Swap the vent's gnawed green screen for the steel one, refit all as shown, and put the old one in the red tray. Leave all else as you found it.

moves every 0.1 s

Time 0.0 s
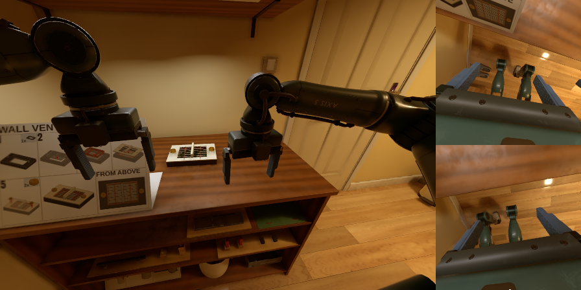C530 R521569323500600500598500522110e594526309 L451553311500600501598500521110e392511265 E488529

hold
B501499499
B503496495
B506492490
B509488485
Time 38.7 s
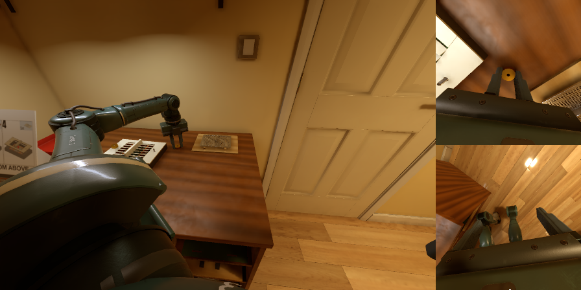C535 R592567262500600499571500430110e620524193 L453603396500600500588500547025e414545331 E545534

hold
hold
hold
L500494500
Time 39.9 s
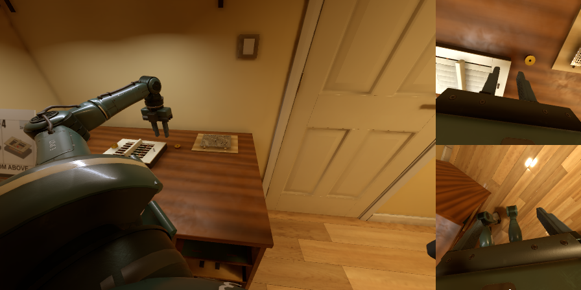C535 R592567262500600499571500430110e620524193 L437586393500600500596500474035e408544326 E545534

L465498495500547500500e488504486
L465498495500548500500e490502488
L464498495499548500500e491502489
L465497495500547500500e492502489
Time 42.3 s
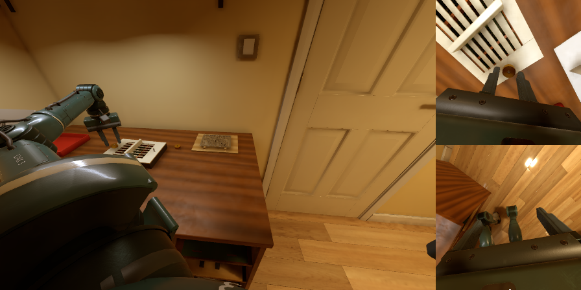C535 R592567263500600499571500430110e620524193 L386593386500600500415500447035e397546312 E545534

L500510499500499500487
L500504500
hold
hold
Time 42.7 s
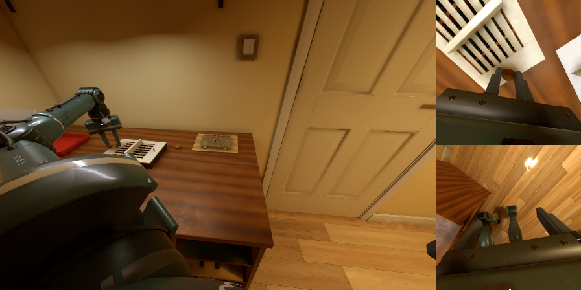C535 R592567263500600499571500430110e620524193 L385595386500600500416500446027e397547312 E545534

L500500501500487500500
L500500501500463500493
L500500501501446500504
L500500501501440501500e500502499
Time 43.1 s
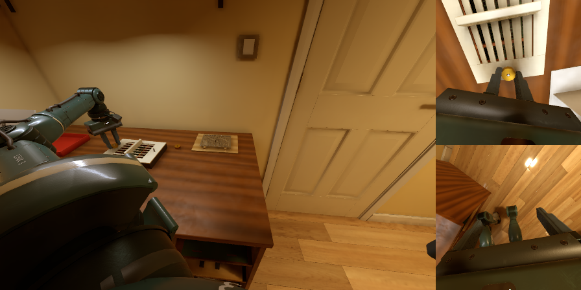C535 R592567263500600499571500430110e620524193 L385595386500600500458500409027e397546312 E545534

L500500501500440501500
L500500501500440500500
L500500501501440500500
L500500501500440501500e501503500
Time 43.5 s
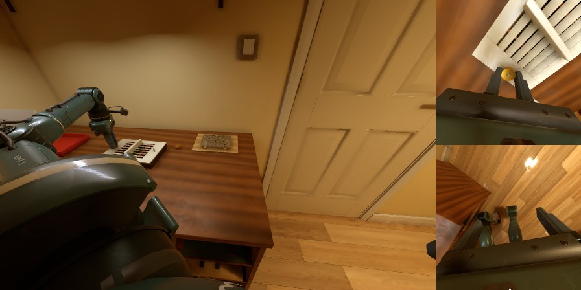C535 R592567263500600499571500430110e620524193 L385595386500600500535500406027e397547312 E545534

L500500501500440501500
L500500501501440501500
L500500501501440501500
L500500501501440501500
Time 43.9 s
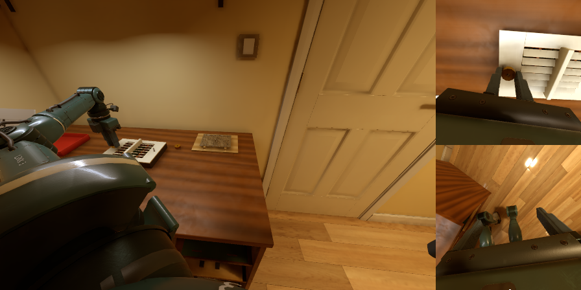C535 R592566263500600499571500430110e620524194 L386594386500600500595500468027e397547312 E545534

L500500501500440501500e501503500
L500500501500440501500
L500500501501440501500
L500500501501440501500
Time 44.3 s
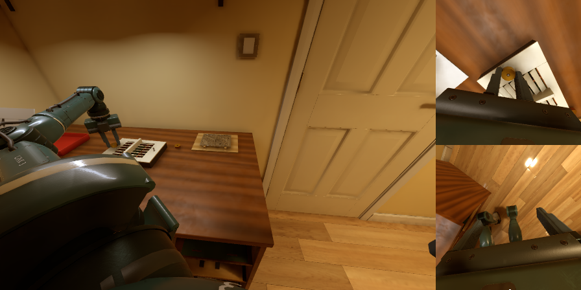C535 R592566263500600500571500430110e620524194 L385594386500600500577500563027e397547312 E545534

L500500501500440501500e502505500
L501500501500440501500
L501500501500440501500
L500500501500440501500
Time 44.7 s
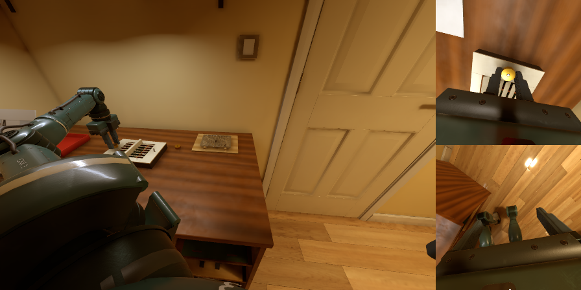C535 R592567263500600499571500430110e620524194 L385594386500600500499500600027e398549312 E545534

L500500501501440500500
L500500501501440501500
L501500501500440501500
L501500501500440501500e501503500
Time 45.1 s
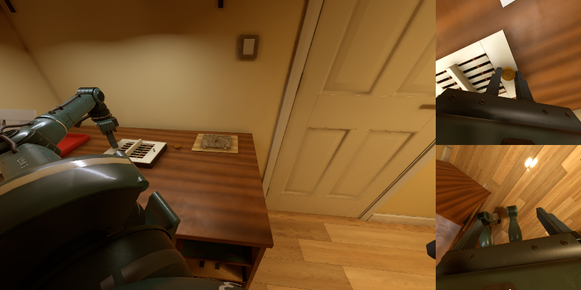C535 R592567263500600499571500430110e620524193 L385594386500600499421500561027e398549312 E545534

L501500501501453501500
L501500501501477500500
hold
hold
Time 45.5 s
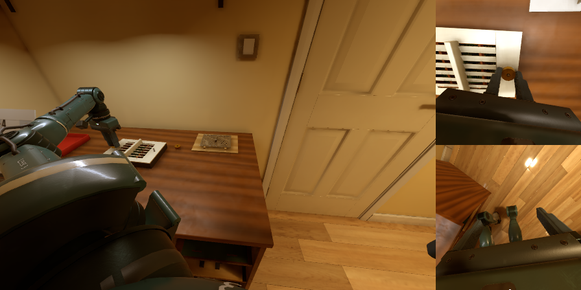C535 R592567263500600499571500430110e620524193 L385594386500600500406500534027e398550312 E545534

L501500501500525500510
L501500501500550500508
L500500500500560499500
L499500499500560499500e500502500
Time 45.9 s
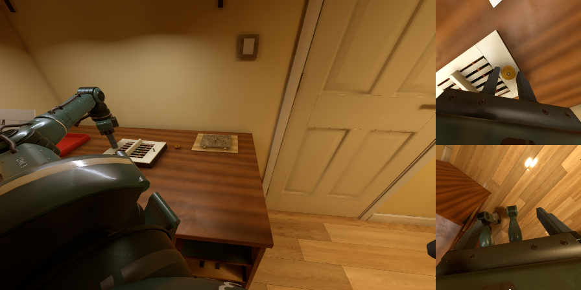C535 R592567263500600499571500430110e620524193 L386594386500600500449500586035e397549312 E545534

L499500499500560499500
L500501500500560500500
L500501500500560500500
L501500500499560499500
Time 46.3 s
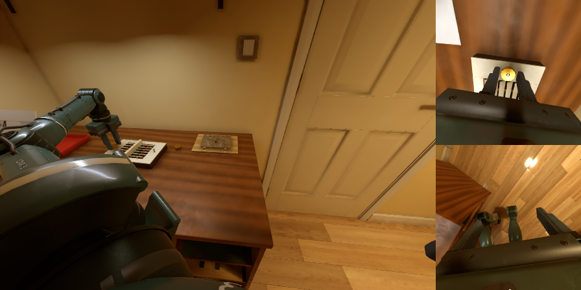C535 R592568262500600499571500430110e620524193 L386595386500600501525500597035e397550312 E545534

L500500500499560500500
L500500500500560500500e500502501
L500500500500560499500
L500500500500560499500
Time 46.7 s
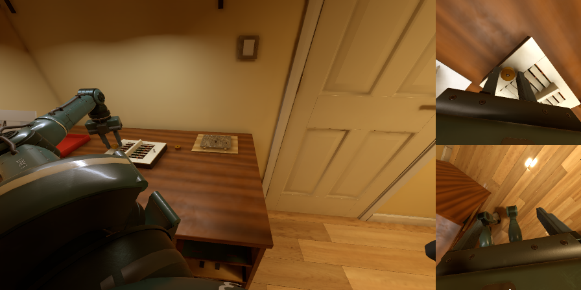C535 R592567263500600499571500430110e620524193 L386595386500600500591500541035e397549312 E545534

L500500500500560500500
L500500500500560500500
L500500500499559500500
L500500500499559500500e501502502
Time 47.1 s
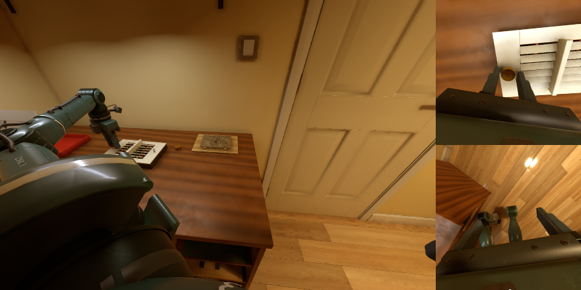C535 R592567262500600499571500430110e620524193 L386595386500600500583500445035e397548312 E545534

L500500500500560499500
L500500500500560499500
L499500500500560500500
L500500501500560500500
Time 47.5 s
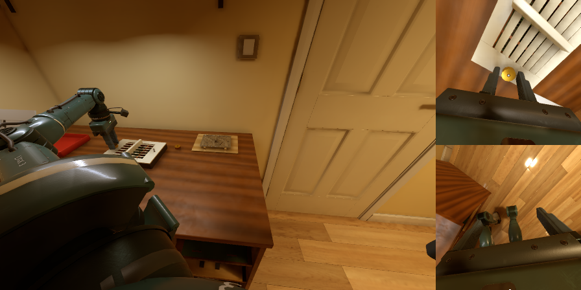C535 R592567263500600499571500430110e620524193 L385595386500600500509500400035e397548312 E545534

L500500500500560500500
L500500500500560499500
L500500500499560499500e501501501
L500500500500552500487
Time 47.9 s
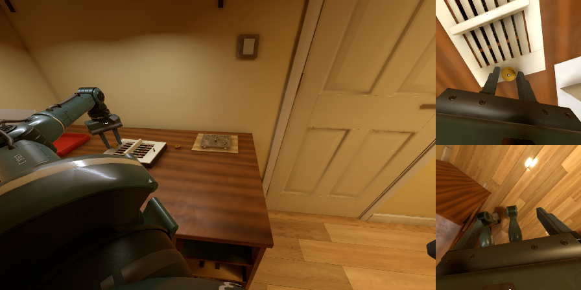C535 R592566262500600499571500430110e620524193 L386594386500600500428500430035e397546312 E545534

L500500500500510500500
L500500500500465500500
L501500501500444501500
L501500500500440501500e501502500
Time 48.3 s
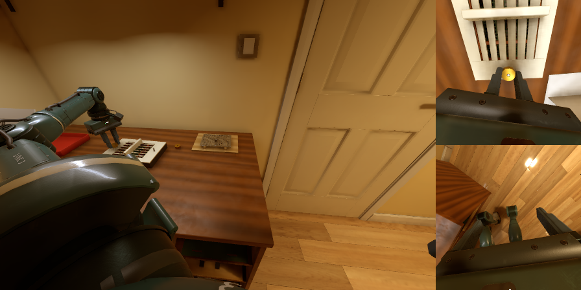C535 R592566263500600499571500430110e620524194 L385594386500600500469500405025e397546312 E545534

L501500500500440501496
L501500501501440500500
L501500501501440500500
L501500501501440500500e500503502
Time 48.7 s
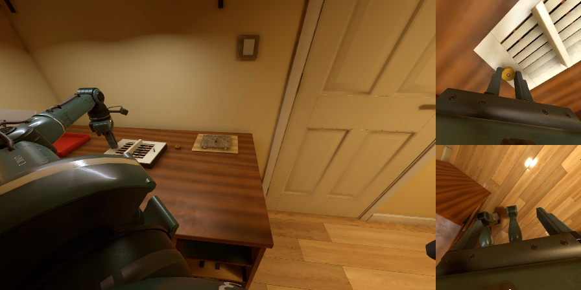C535 R592567263500600499571500430110e620524193 L385595386500600500545500411025e397547312 E545534

L501500501500440501500
L501500501500440501500
L501500501501441501500
L501500501501440501500
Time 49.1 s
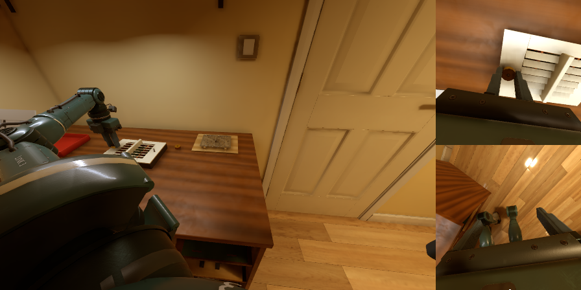C535 R592567263500600499571500430110e620524193 L386595386500600500598500479025e397548312 E545534

L500500501501440501500e500503501
L500500501501440501500
L500500501501440501500
L500500501500440501500
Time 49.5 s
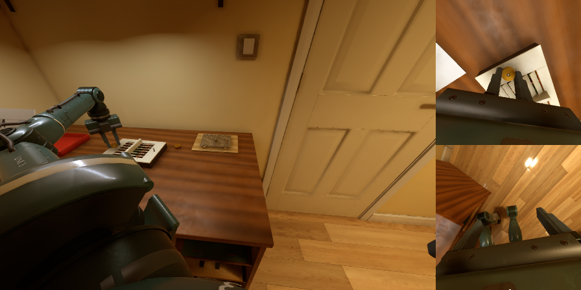C535 R592566263500600500571500430110e620524194 L386594386500600500570500572025e397548312 E545534

L500500501500440500500e502504501
L500500501501440501500
L500500501501440501500
L500500501500440501500
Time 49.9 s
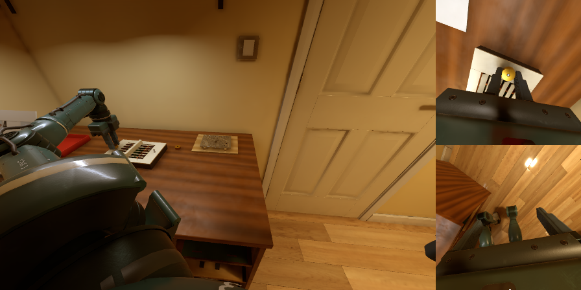C535 R592568263500600499571500430110e620525193 L386595386500600500499500600025e397550312 E545534

L500500501500440500500
L500500501501440501500
L500500501501440501500e500505499
L500500501501444501500
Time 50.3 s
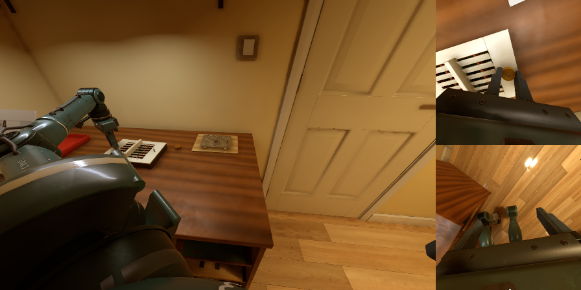C535 R592567262500600499571500430110e620524193 L385594386500600500415500553025e398550312 E545534

L500500500500465500500
L500500500500487500500
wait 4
L501501500
hold
hold
L500500500
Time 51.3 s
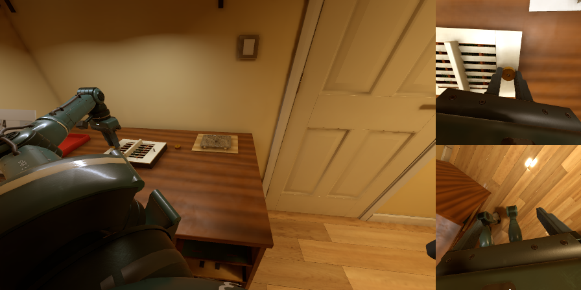C535 R592567262500600499571500430110e620524193 L385594386500600500406500534025e398550312 E545534

hold
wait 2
L500501500500525500510
L500501500500550500500
L500501500500559499500
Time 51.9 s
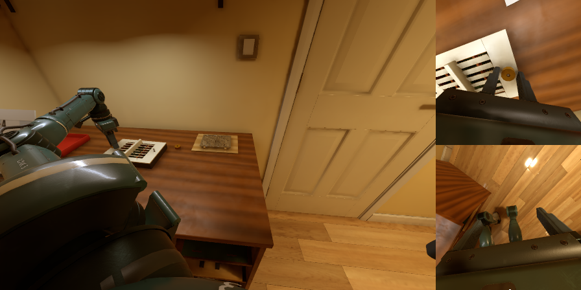C535 R592567263500600499571500430110e620524193 L386595386500600500432500573035e397550312 E545534

L500500500500559499500
L500500500500560500500
L500500500500560500500e500502500
L500500500500560499500
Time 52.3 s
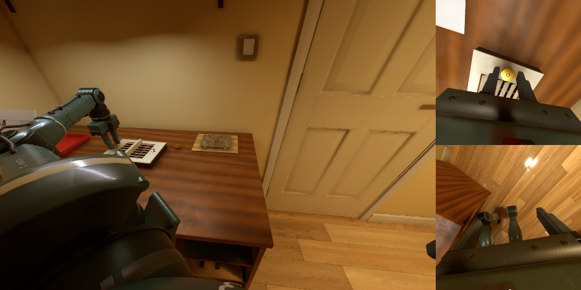C535 R592567263500600499571500430110e620524193 L386595386500600501514500599035e397549312 E545534

L500500500499560499500
L500500499499560500500
L501500500500560500500
L500500500500560499500
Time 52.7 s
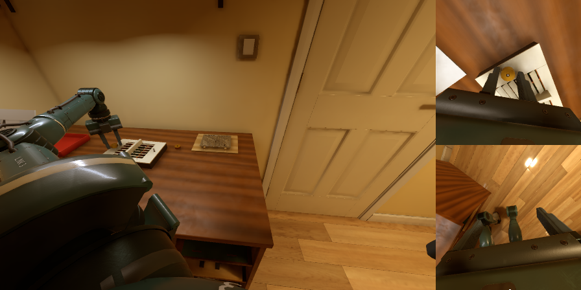C535 R592567263500600499571500430110e620524193 L386595386500600500580500560035e397548311 E545534

L499500500500560499500e500500501
L500500500500560500500
L500500500500560500500
L500500500499560500500
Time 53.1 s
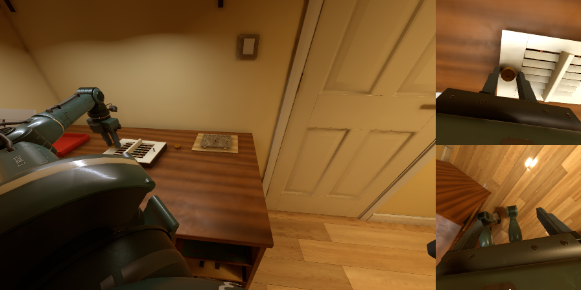C535 R592566263500600499571500430110e620524193 L385594386500600500594500465035e397547311 E545534

L500500500499560500500e501500501
L500500500500560499500
L500500500500560499500
L500500500500560500500
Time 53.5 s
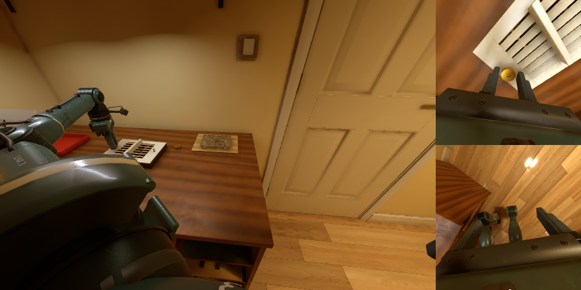C535 R592567263500600499571500430110e620524193 L386595386500600500531500405035e397547311 E545534

L500500500500560500500
L500500500500560500500e500501501
L500500500500560499500
L500500500500560499500
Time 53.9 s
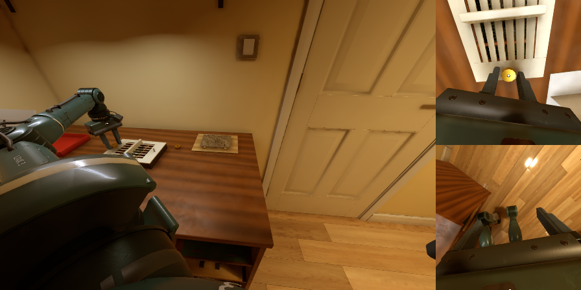C535 R592567262500600499571500430110e620524193 L386595386500600500445500417035e397547311 E545534

L500500500500552500487
L500500500500510500500
L500500501500465500500e501502500
L500500501500444501500
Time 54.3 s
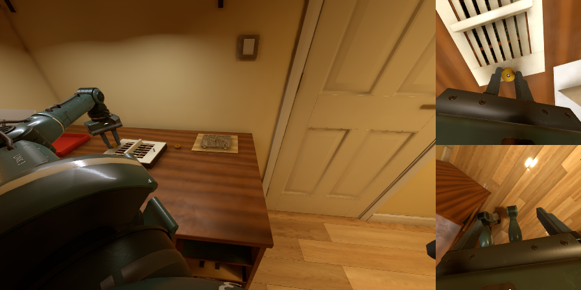C535 R592567262500600499571500430110e620524193 L386595386500600500448500414027e397546311 E545534

L500500501500440501500
L500500500500439501494
L500500500500439501500e501503500
L500500500501440501500
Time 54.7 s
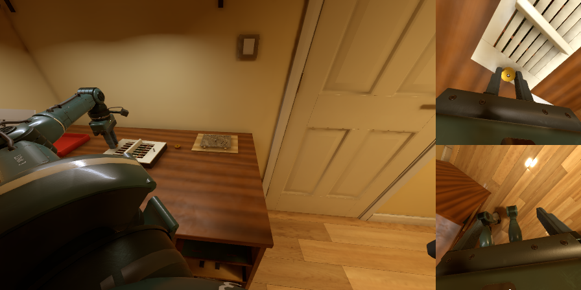C535 R592567263500600499571500430110e620524193 L386595386500600500524500403027e397547312 E545534

L500500500501440500500
L500500500501440500500
L500500500500440500500
L500500500500440501500e501504501
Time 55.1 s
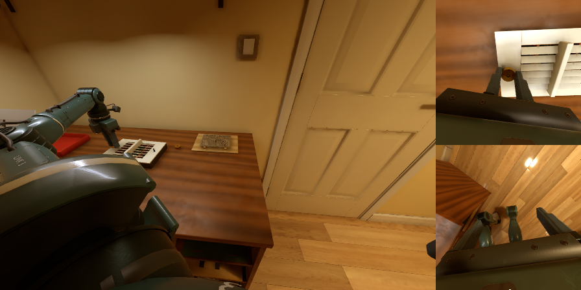C535 R592567263500600499571500430110e620524193 L386595386500600500591500459027e397547311 E545534

L500500500500441501500
L500500500500440500500
L500500500500440501500
L500500500500440501500
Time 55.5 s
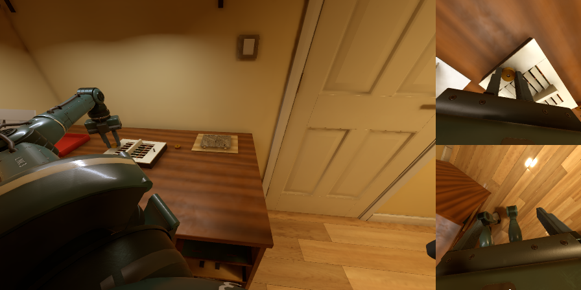C535 R592567263500600499571500430110e620524193 L385595386500600500584500554027e397548312 E545534

L500500500500440501500
L500500500500440501500e501504501
L501500500500440501500
L501500500500440500500
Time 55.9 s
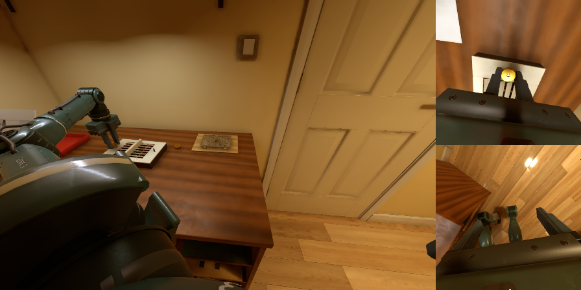C535 R592567262500600499571500430110e620524193 L385595386500600500510500600027e397549312 E545534

L501500500500440500500
L501500500500440501500
L501500500500440501500e501505500
L501500500501440501500
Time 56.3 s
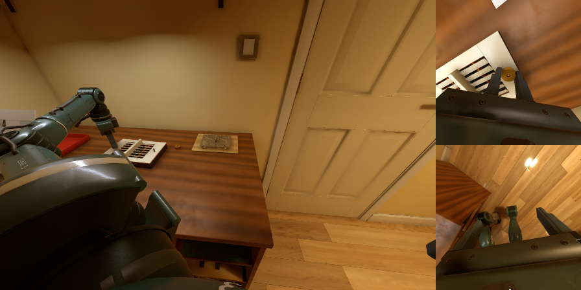C535 R592567263500600499571500430110e620524193 L385595386500600500428500570027e398550312 E545534

L501500501501444500500
L500500501501465500500
hold
L501500500500498500500
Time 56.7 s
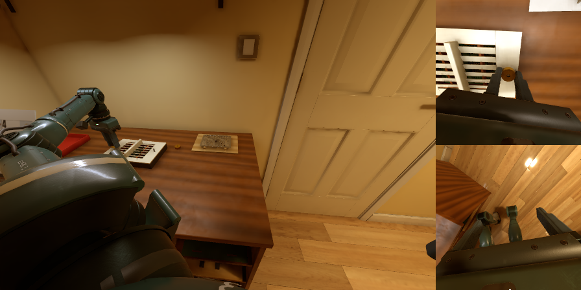C535 R592567263500600499571500430110e620524193 L385595386500600500406500534027e398550312 E545534

hold
hold
L500500501500525500510
L500500501500550499508
